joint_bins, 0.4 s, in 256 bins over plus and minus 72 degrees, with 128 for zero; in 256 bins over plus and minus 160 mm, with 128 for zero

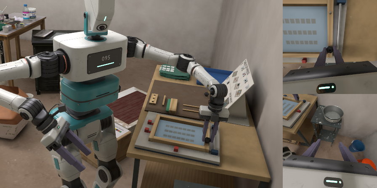R joints 88 98 -93 120 -74 43 -26, 450 -338 993, 54 45 -71, 64 -77 0, 80. L joints 81 35 -83 61 -97 88 158, 589 284 892, 0 0 -100, 75 66 0, 29. Torso joints 378. Base. Camera 1178 -876 1719, -60 67 -45, 71 70 9

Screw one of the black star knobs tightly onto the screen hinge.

128 128 128 128 128 128 128 160 128 128 127 129 128 128 96 2 128 128 128 128
